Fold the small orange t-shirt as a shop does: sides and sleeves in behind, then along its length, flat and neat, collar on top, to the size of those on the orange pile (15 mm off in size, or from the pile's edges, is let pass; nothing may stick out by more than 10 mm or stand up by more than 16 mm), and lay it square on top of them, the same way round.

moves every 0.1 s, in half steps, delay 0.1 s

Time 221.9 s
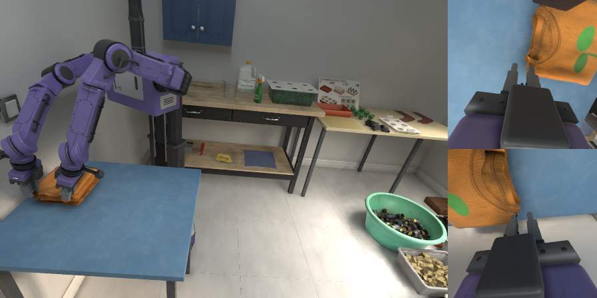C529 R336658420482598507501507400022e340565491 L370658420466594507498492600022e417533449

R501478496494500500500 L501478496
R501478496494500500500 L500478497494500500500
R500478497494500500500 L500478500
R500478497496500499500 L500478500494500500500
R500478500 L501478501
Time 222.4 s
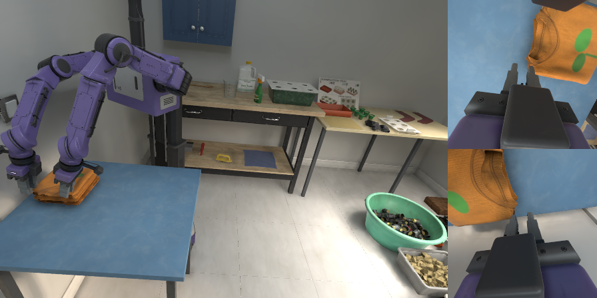C529 R336653419482598502502503400022e339558492 L370653419466594503498496600022e417529451

R500480500497500500500 L500478500
R499480501497500500500 L500480503499500499500
R500480500 L499480501497500500500
R499480501 L500482503
R501482501499500499500 L500484503
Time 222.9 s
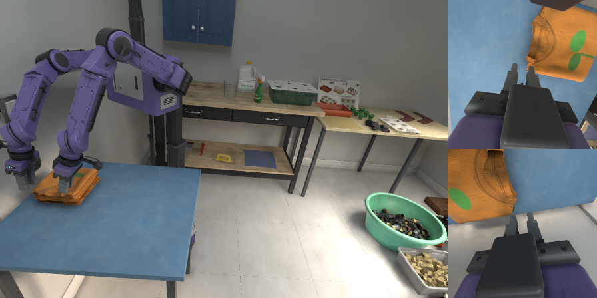C529 R336648419482598500502500400022e338554492 L370648420466594501498499600022e417525454

R500484503 L501484501
R500484500 L499484501
R499488501 L499486501499500499500
R500488500 L499488501
hold
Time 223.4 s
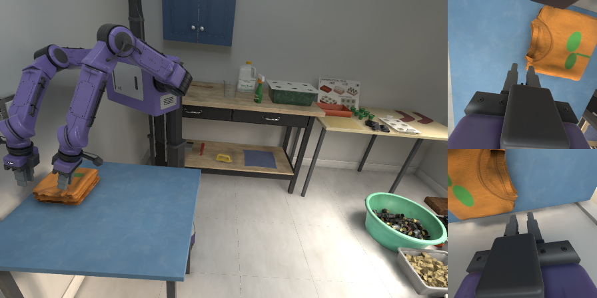C529 R336645420483599500502500400022e337550493 L370645420466594500498499600022e417523456

R500496500499500501500
hold
hold
hold
R500494506500500500540 L502492504500500500540e510494498
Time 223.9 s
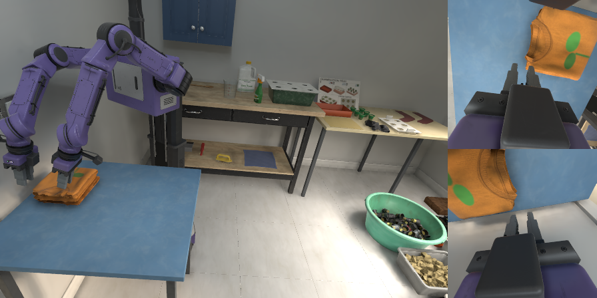C529 R336644419482598499502499400022e337550493 L370644420466594500498500600022e417523457

R500486508501500499540 L502486507500500500540e511488502
R502478513501500499540 L502478513500500500540e512480508
R502472515500500500539 L504474517500500500534e508476515
R504470522 L505470524e508472521
R504468525 L507468525e510468525
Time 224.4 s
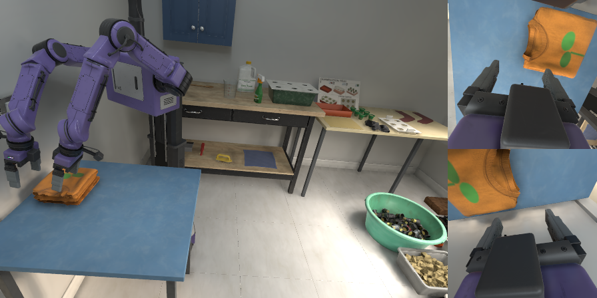C529 R337641422482598499502500400093e337546494 L370641422466594500498500600094e419520458

R504466531 L509466529e510466528
R505464534501500499500 L510464533499502501500e513466531
R505466537 L510466536e514464532
R508466539 L512466540e517466532
R509468541 L513468542
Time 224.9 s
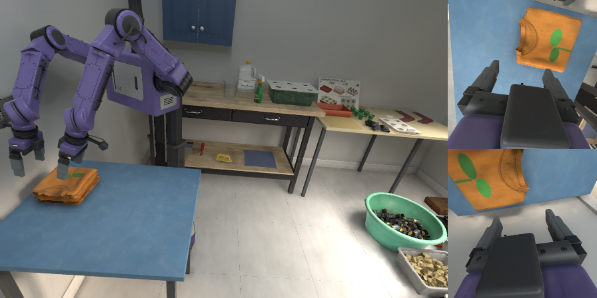C529 R338633429483599499502500400093e335533499 L373633430465594499499501600094e423511465

R509470543 L515470543
R508474542 L515474543
R508478539 L515478540
R506482535 L512482535
R506486529 L510486528
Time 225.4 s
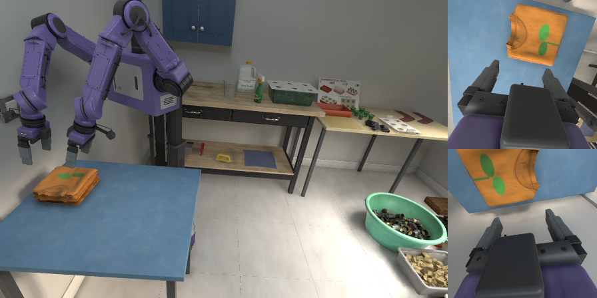C529 R340627438483599499502500400093e335523505 L376627439465594499499501600094e427504472

L507492517
hold
R501498501
R500500500
L500500500
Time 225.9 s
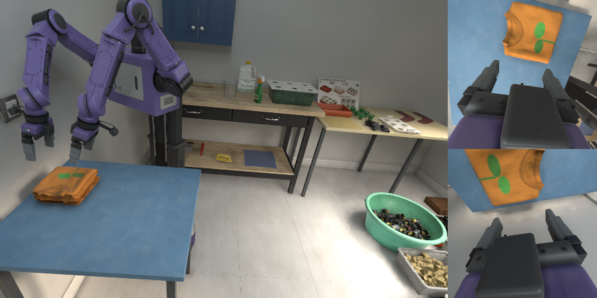C529 R341626440483599500502500400093e335521506 L377626441465594499499500600094e427503473

hold
L497506500501500499500
L491516498501502499500
L484526497501504496500
L480532495500506494500
L478538494500506494500e467530483
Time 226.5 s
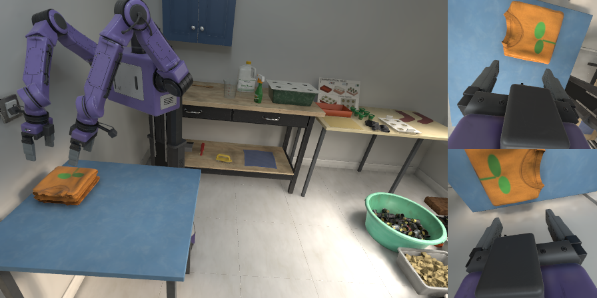C529 R341626441483599500502500400093e335521506 L376628441466594500500500600094e425505472

L480542495500508494500e468534479
L480546495500508494500e466538478
L480548495500508494500e461540484
L480552495500508494500e461542484
L483552495498508493500e466542480
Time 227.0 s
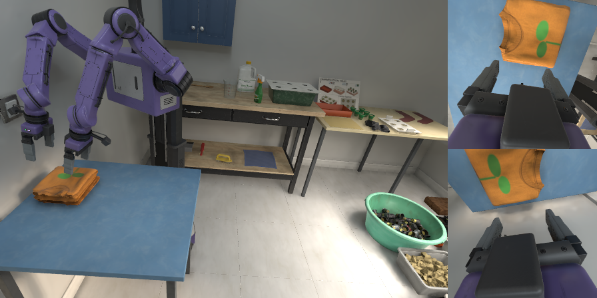C529 R341626440483599500502500400093e335521506 L371639440472596502506499600094e415514469

L484552497498508493500e475542477
L489550498500508494500e479540478
L490546499500506494500e479538484
L493540499e480534487
L493534499500504497500e484530488
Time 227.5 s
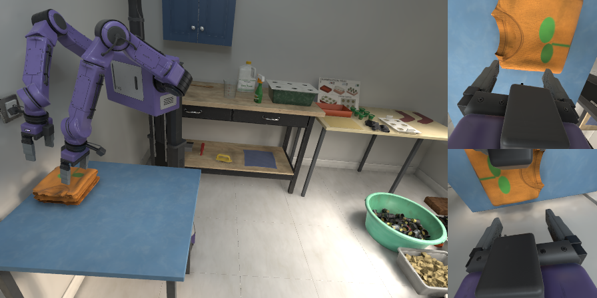C529 R341626440483599500502500400093e335521506 L368650439476597503512499599094e409523465

L496528499500504497500e488524489
L497518500
hold
hold
hold
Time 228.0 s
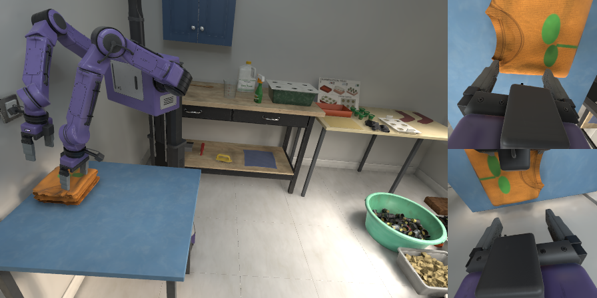C529 R341626440483599500502500400093e335521506 L367655439478597504514499599094e408526463

L500500500
L500504500
L501510499
L501512499
L500514500
L500512500
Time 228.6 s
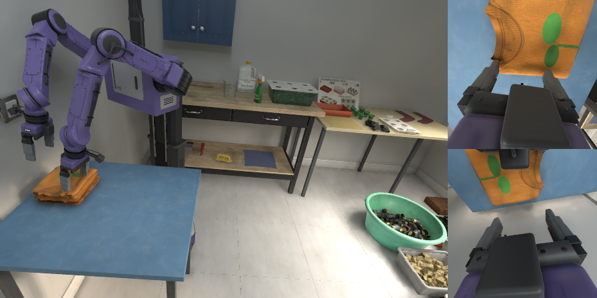C529 R341626441483599500502500400093e335521506 L367656439478597504514499599094e408527463

L500514500
L500514500
L500514500
L500514500
L500514500
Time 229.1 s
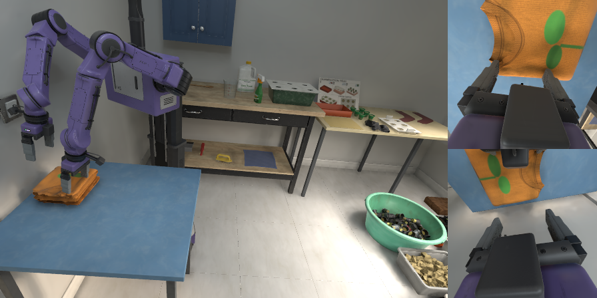C529 R341626440483599500502500400093e335521506 L367659439478597504514499599094e407530461

L500514500
L500514500
L500514500
L500514500
L500514500
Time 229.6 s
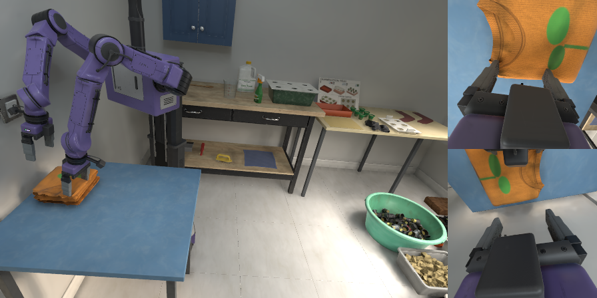C529 R341626441483599500502500400093e335521506 L367662439478597504514499599094e406533460

L500514500
hold
L500498500
hold
L500500500
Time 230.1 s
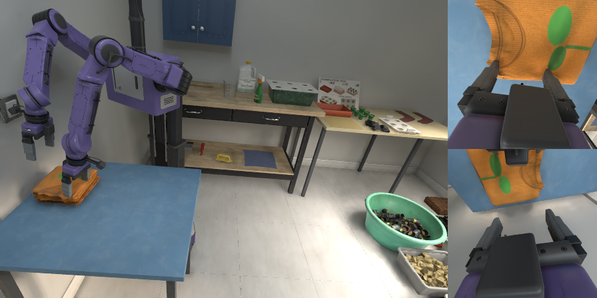C529 R341626441483599499502500400093e335521506 L367663439478597503513500599094e406533459

hold
hold
hold
hold
L500500500
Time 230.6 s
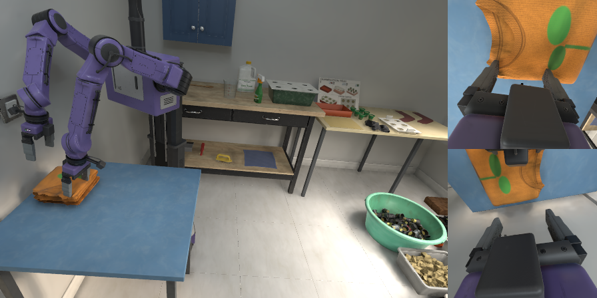C529 R341626441483599500502500400093e335521506 L367663439478597504514499599094e406533460

L500498500
L500494500
L499490501
L499486501
L499482501
L501476501499502501500
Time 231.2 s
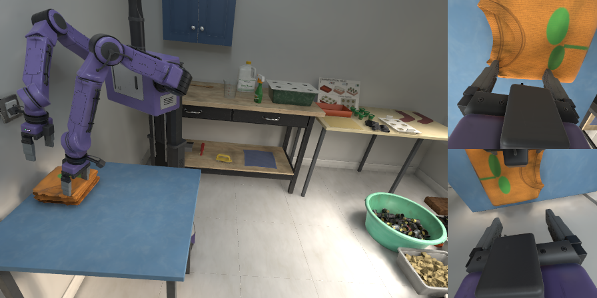C529 R341626440483599500502500400093e335521506 L367661439478597504514499599094e406532461

L501472501
L501466499499500501500
L501462499
L504454501500496503500
L507448504500494503500
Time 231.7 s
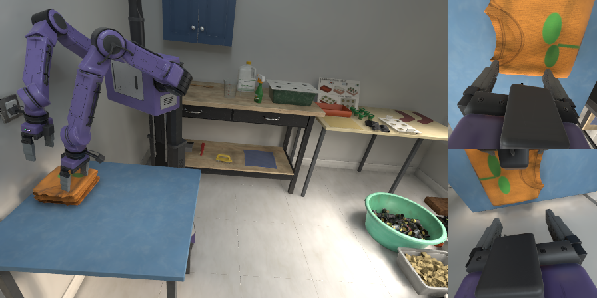C529 R341626440483599500502500400093e335521506 L367654439477597503514500599094e408525464

L513442506500494506500e535450512
L516438506500494506500e540448512
L519440506502492507500
L520444505502492507500
L522448506502490507500
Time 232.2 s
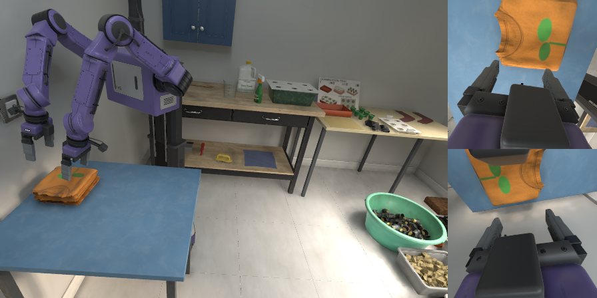C529 R341626441483599500502500400093e335521506 L370641440473596502508501600094e417514467

L522452506500492506500
L523456507500492506500
L522458506500492506500
L522462506500492506500
L519468506
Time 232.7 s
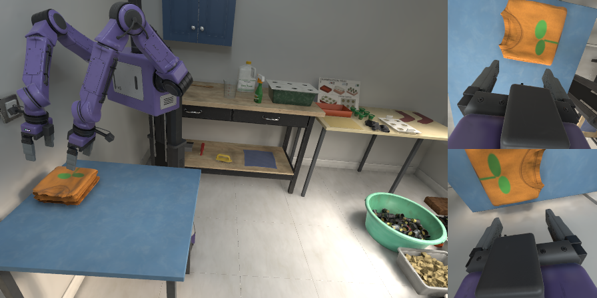C529 R341626441483599500502500400093e335521506 L375631441468595500502501600094e426506470

L519474506500496503500
L514480505500496503500
L509486502
hold
hold
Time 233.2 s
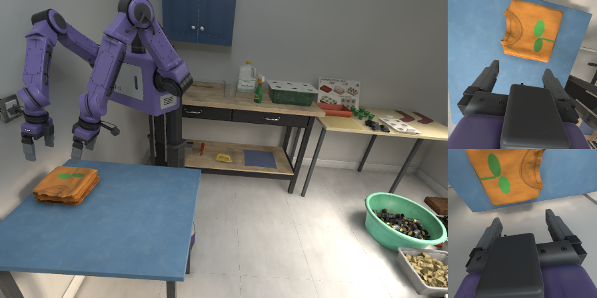C529 R341626441483599500502500400093e335521506 L379626442466594499499501600094e430502472

hold
hold
hold
hold
hold
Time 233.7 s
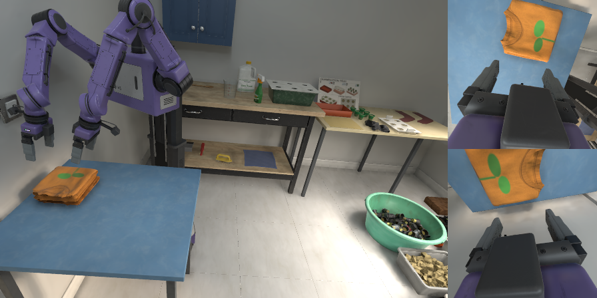C529 R341626440483599500502500400093e335521506 L379626442466594499499501600094e430502472

hold
hold
hold
hold
hold
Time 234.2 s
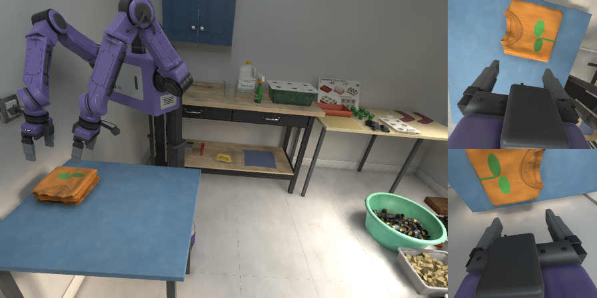C529 R341626440483599500502500400093e335521506 L379626442466594499499501600094e430502472

done
